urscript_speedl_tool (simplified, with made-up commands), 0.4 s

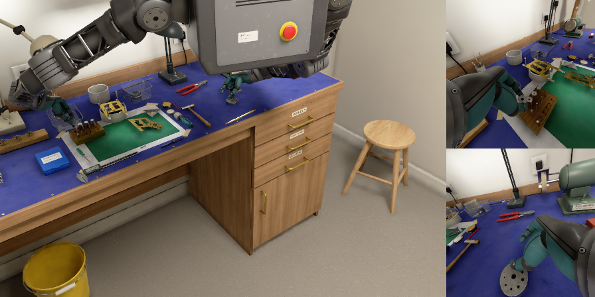R -12 832 1620, -62 70 -37, -51 1 86, 30, tips 16 15 124, 15 76 125, 6 43 74, -10 40 66. L -608 770 1323, 45 89 4, 9 0 -100, 5, tips 15 -33 124, 17 -62 125, 6 -45 63, -10 -42 56. Base. Camera 857, -2 57 82, 100 3 0

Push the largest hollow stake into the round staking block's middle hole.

right: speedl(in_tool([0.014, 0.002, -0.010, 0.00, 0.00, 0.00]), a=5)
right: rq_move(165)
right: set_thumb([-0.004, 0.007, 0.001])
right: set_index([0.000, 0.000, 0.000])
right: set_middle([0.000, 0.000, 0.000])
right: set_ring([0.000, 0.000, 0.000])
left: speedl(in_tool([0.030, 0.021, -0.012, 0.00, 0.00, 0.00]), a=5)
left: rq_move(255)
left: set_thumb([0.005, -0.001, -0.001])
left: set_index([0.000, 0.000, 0.000])
left: set_middle([0.000, -0.001, -0.003])
left: set_ring([0.000, -0.005, -0.004])
set_base([0.000, 0.000, 0.000])
